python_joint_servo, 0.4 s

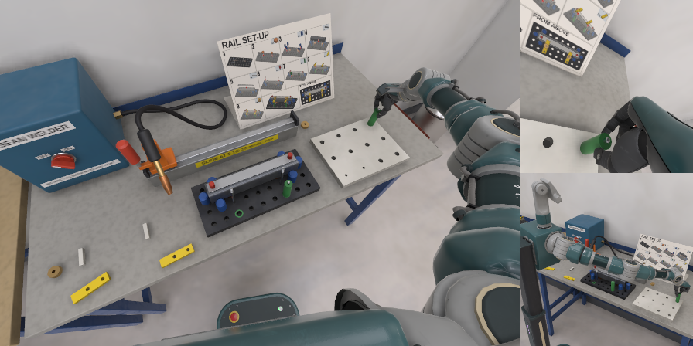R joints 64 49 -80 33 101 -35 -20, 666 -516 90, 0 0 -100, 100 -9 0, 9, tips 15 29 124, 15 62 125, 6 44 68, -10 40 60, -21 40 54. Torso joints 847. Base. Head -9 59. Camera 121 -16 702, 50 -7 -86, -15 -99 0
arm.servo_j([1.118, 0.854, -1.397, 0.579, 1.762, -0.606, -0.344])
arm.gripper.move(0.009)
arm.move_thumb(0.015, 0.029, 0.124)
arm.move_index(0.015, 0.062, 0.125)
arm.move_middle(0.006, 0.044, 0.068)
arm.move_ring(-0.010, 0.040, 0.060)
arm.move_little(-0.021, 0.040, 0.054)
torso.move(0.847)
base.move(0.000, 0.000, 0.000)
head.move(-0.150, 1.035)

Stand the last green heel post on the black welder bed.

arm.servo_j([1.215, 0.944, -1.510, 0.736, 1.718, -0.618, -0.197])
arm.gripper.move(0.000)
arm.move_thumb(0.017, 0.051, 0.117)
arm.move_index(0.019, 0.039, 0.116)
arm.move_middle(0.006, 0.044, 0.064)
arm.move_ring(-0.010, 0.041, 0.057)
arm.move_little(-0.021, 0.040, 0.052)
